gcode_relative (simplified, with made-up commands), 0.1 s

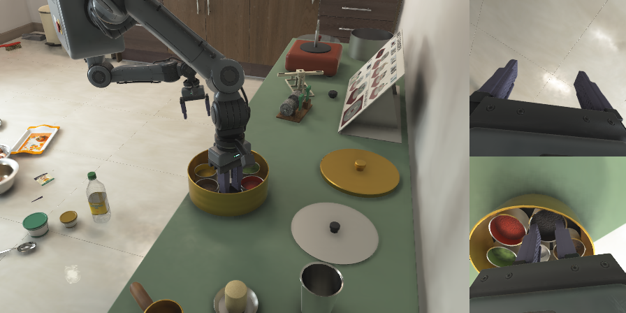R 138 -739 739, 0 -1 -100, -99 -15 0, 27. L 386 3 536, 5 -16 -99, -89 44 -12, 94. Base. Camera -236 -1408 1352, 41 72 -56, 87 -50 0

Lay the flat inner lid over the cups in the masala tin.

T1 G91 G1 X1.5 Y-1.4 Z14.5 A0.0 B0.0 C0.0 S49.0
